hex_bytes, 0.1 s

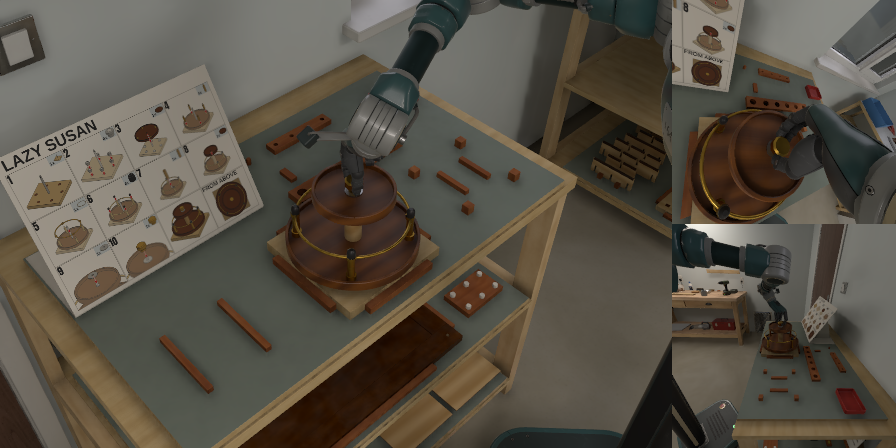R 30 868 987, 0 100 0, -13 0 99, 26, tips 15 25 124, 24 67 126, 7 67 125, -10 41 57, -22 42 51. Base. Camera 1066, 0 70 71, 100 0 0

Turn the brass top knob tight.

8027FE80E8087FAA97E1B8008008008008008008008008008058167F6800800800800800800
